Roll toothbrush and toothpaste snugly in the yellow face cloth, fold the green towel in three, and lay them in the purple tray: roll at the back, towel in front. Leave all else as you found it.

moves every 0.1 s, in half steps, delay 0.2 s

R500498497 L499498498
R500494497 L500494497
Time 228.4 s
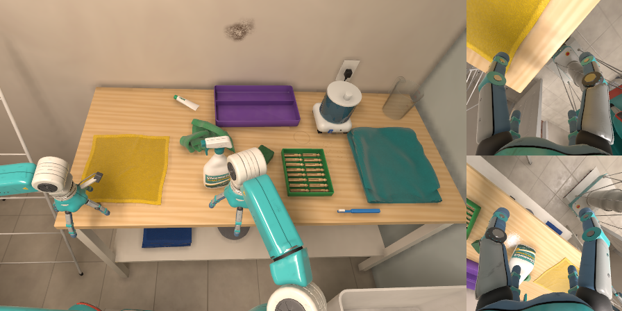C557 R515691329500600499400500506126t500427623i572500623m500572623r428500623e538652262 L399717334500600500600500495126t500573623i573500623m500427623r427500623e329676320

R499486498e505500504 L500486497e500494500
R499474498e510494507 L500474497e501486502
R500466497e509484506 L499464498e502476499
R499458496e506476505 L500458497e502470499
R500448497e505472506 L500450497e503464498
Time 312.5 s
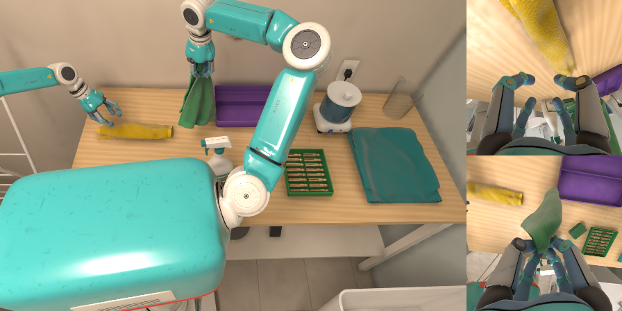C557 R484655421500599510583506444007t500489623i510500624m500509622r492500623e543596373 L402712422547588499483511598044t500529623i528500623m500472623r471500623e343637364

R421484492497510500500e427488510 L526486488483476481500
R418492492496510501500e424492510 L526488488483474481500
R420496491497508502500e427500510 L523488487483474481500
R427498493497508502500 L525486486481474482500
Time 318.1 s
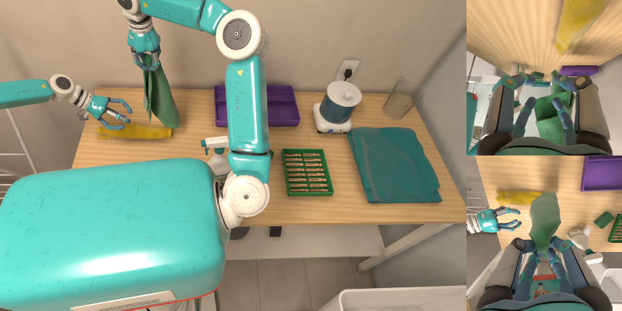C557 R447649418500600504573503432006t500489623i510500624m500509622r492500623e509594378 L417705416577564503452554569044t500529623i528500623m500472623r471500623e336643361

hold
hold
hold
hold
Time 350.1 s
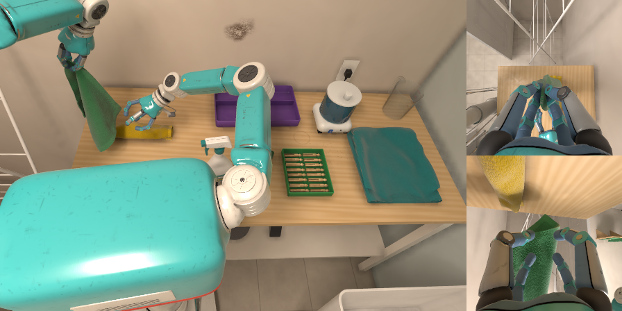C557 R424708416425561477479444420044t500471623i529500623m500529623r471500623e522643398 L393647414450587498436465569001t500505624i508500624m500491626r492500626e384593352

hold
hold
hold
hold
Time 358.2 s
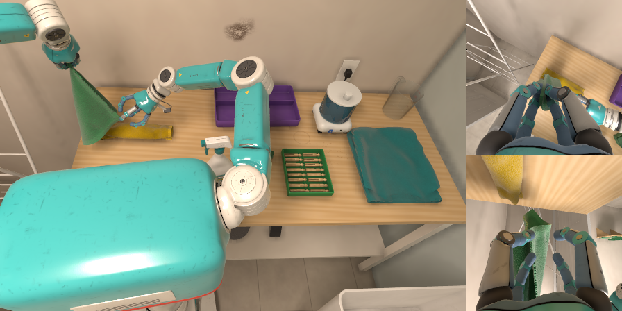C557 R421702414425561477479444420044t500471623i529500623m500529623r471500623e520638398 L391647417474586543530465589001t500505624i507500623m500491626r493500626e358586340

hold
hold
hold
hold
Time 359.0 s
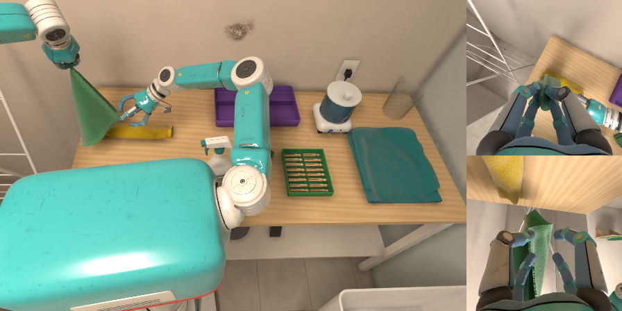C557 R420702415425562476480444420044t500471623i529500623m500529623r471500623e519639398 L391647417474586543530465589001t500505624i507500623m500491626r493500626e358586340

R483502533500472500500
R480506523500476500500
R475510507500486500500
R471516492501494502500
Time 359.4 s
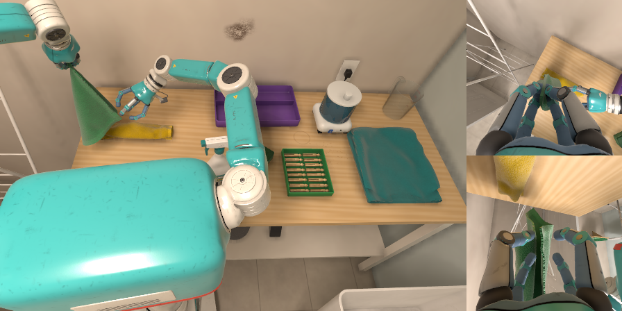C557 R418702421429561465492444418044t500471623i528500623m500529623r471500623e508646398 L391647417474586543530465589001t500505624i507500623m500491626r493500626e358586340

R469520483
R473520481
R478514484
R486510488
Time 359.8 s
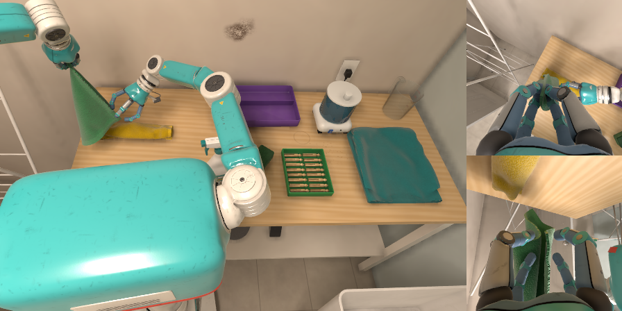C557 R413705422433561458501444417044t500471623i528500623m500529623r471500623e499652397 L391647417474586543530465589001t500505624i507500623m500491626r493500626e358586340

hold
hold
hold
hold
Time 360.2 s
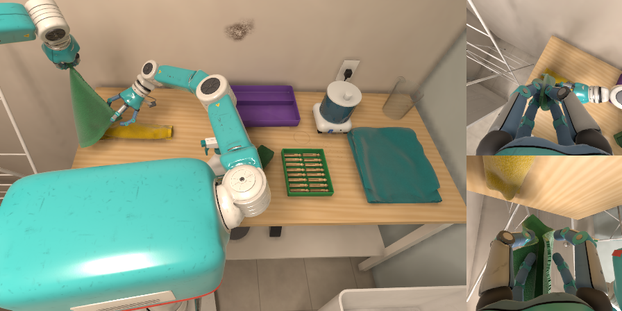C557 R408709419433561458501444417044t500471623i528500623m500529623r471500623e496654396 L391647417474586543530465589001t500505624i507500623m500491626r493500626e358586340

hold
hold
hold
hold
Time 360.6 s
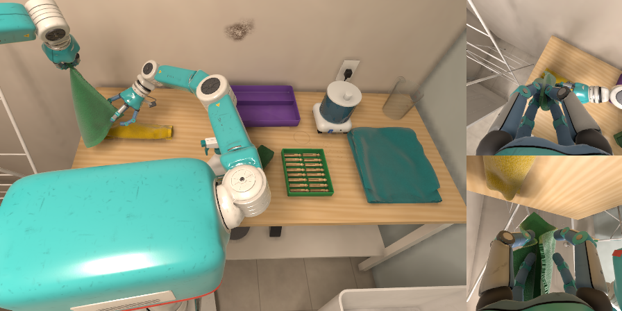C557 R408709419433561458501444417044t500471623i528500623m500529623r471500623e496654396 L391647417474586543530465589001t500505624i507500623m500491626r493500626e358586340

hold
hold
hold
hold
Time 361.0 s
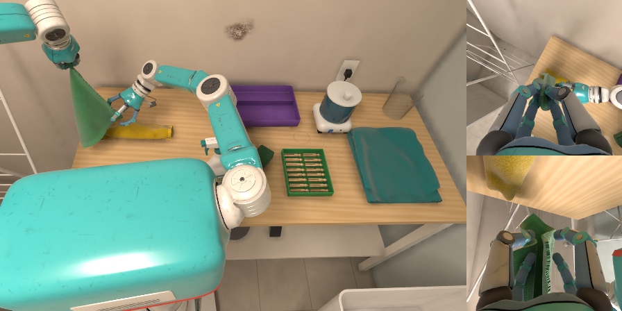C557 R408709419433561458501444417044t500471623i528500623m500529623r471500623e496654396 L391647417474586543530465589001t500505624i507500623m500491626r493500626e358586340

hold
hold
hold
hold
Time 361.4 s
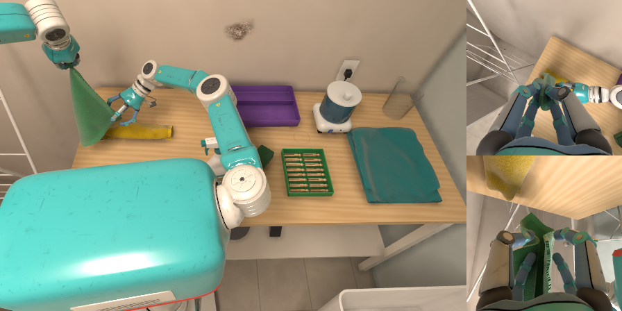C557 R409709419433561458501444417044t500471623i528500623m500529623r471500623e496653396 L391647417474586543530465589001t500505624i507500623m500491626r493500626e358586340

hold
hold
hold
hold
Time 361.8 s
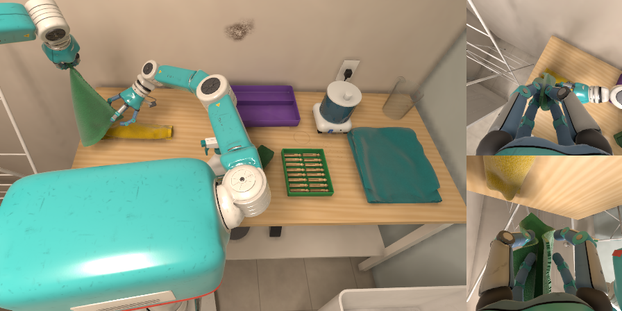C557 R409709419433561458501444417044t500471623i528500623m500529623r471500623e496653396 L391647417474586543530465589001t500505624i507500623m500491626r493500626e358586340

Rt500505500i496500500m500496500r504500500
hold
Rt500505500i496500500m500496500r504500500
Rt500505500i496500500m500496500r505500500
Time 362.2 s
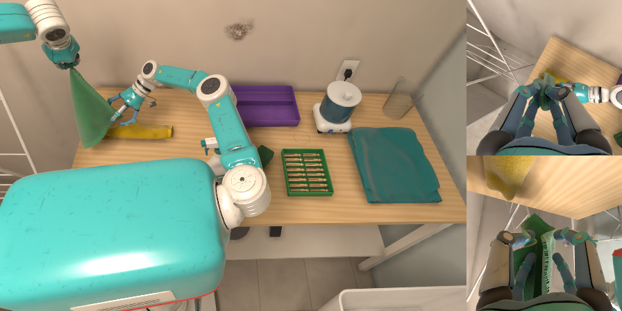C557 R409709419433561458501444417042t500473623i528500623m500528623r472500623e496653396 L391647417474586543530465589001t500505624i507500623m500491626r493500626e358586340

Rt500505500i496500500m500496500
Rt500505500i496500500m500496500r505500500
Rt500505500i496500500m500496500r505500500
Rt500505500i496500500m500496500r505500500
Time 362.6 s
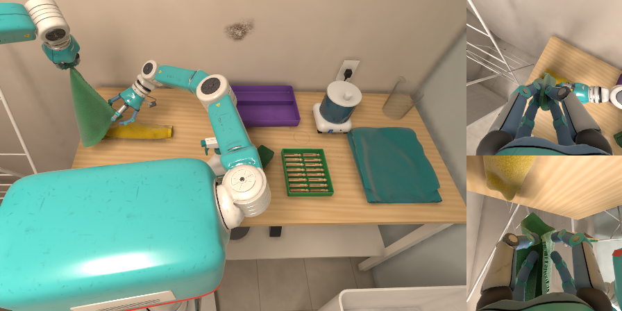C557 R408709419433561458501444417031t500479623i523500623m500523623r477500623e496654396 L391647417474586543530465589001t500505624i507500623m500491626r493500626e358586340

Rt500505500i496500500m500496500r505500500
Rt500505500i496500500m500496500r505500500
Rt500505500i496500500m500496500r505500500
Rt500505500i496500500m500495500r505500500
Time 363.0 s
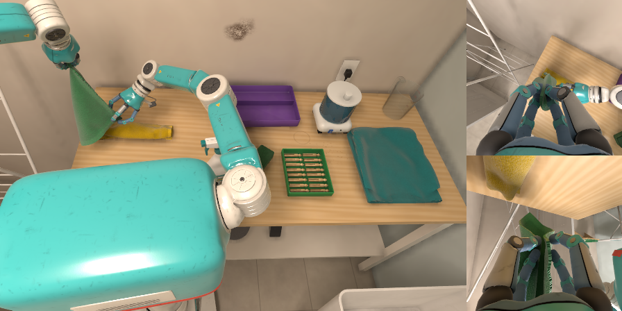C557 R408709419433561458501444417020t500486623i518500623m500519623r482500623e496654396 L391647417474586543530465589001t500505624i507500623m500491626r493500626e358586340

Rt500505500i495500500m500495500r505500500
Rt500505500i495500500m500495500r505500500
Rt500506500i495500500m500495500r505500500
Rt500507499i494500500m500495500r506500500
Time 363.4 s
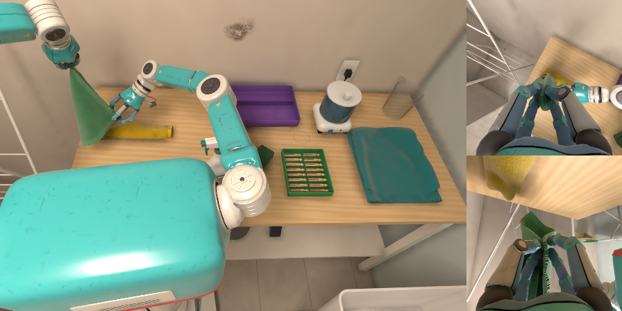C557 R408709419433561458501444417011t500491623i515500623m500515623r487500623e496654396 L391647417474586543530465589001t500505624i507500623m500491626r493500626e358586340

Rt500503498i493500499m500494499r507500499
Ri492500499m500492499r509500500
Ri496500498m500492499r510500500
Rm500490499r504500497
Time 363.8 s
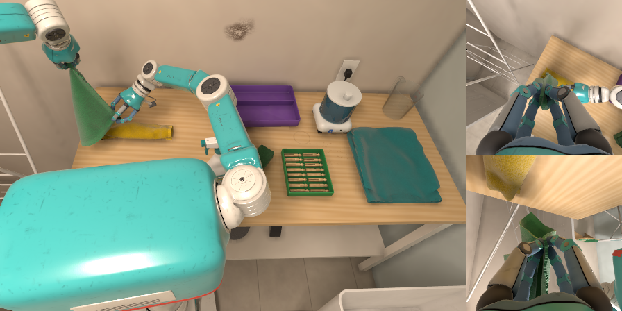C557 R408709419433561458501444417006t500493626i513500625m500512625r490500625e496653396 L391647417474586543530465589001t500505624i507500623m500491626r493500626e358586340

Ri494500497m500488499r505500496
Rt500513492i478500488m500478486r524500486
Rt500523484i466500475m500465470r538500473
Rt500529477i459500464m500459457r545500460
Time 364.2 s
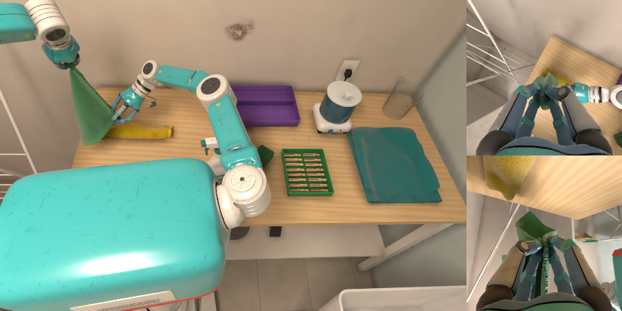C557 R408709419433561458501444417005t500492624i512500625m500511628r490500627e496653396 L391647417474586543530465589001t500505624i507500623m500491626r493500626e358586340

Rm500460459
Rt500526479i462500465m500461461
Rr541500461
hold
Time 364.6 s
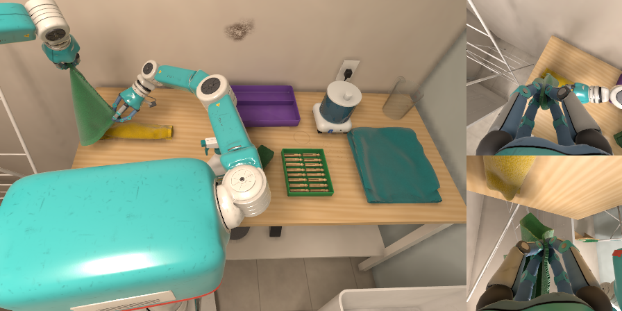C557 R409709419433561458501444417000t500495623i508500624m500508626r495500626e496653396 L391647417474586543530465589001t500505624i507500623m500491626r493500626e358586340

hold
hold
hold
hold
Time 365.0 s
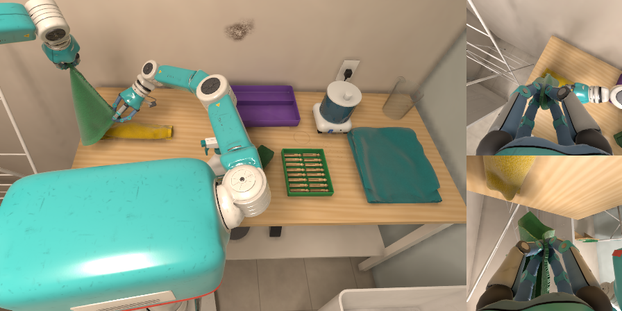C557 R409709419433561458501444417000t500495623i508500624m500508626r495500626e496653396 L391647417474586543530465589001t500505624i507500623m500491626r493500626e358586340

hold
hold
hold
hold
